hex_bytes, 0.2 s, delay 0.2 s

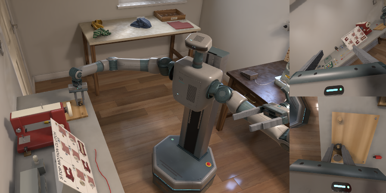R -447 1113 1418, -1 100 0, -95 0 -30, 33. L 412 636 713, -96 22 -18, -8 40 91, 128. Base. Camera 1149, 2 59 81, 100 -3 0

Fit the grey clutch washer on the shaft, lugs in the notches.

80E8086D77EA80C800FFF800800800800800800000800800800
